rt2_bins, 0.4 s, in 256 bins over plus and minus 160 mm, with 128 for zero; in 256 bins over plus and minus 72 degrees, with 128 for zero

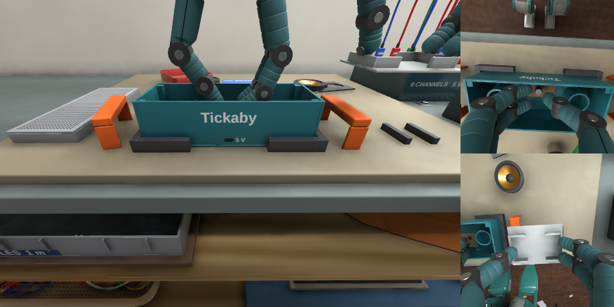R 398 -168 112, 0 0 -100, 0 -100 0, 54, tips 0 -35 145, 12 36 146, -12 36 147. L 388 -1 60, 0 0 -100, -1 100 0, 14, tips 0 16 145, 12 -15 147, -12 -15 147. Base. Head 0 33. Camera 190 0 118, 83 0 -55, 0 -100 0

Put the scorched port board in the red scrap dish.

0 128 128 128 128 128 128 176 128 128 128 128 128 128 128 128 128 128 128 126 128 128 129 227 128 128 128 128 128 128 128 128 128 128 128 128 128 128
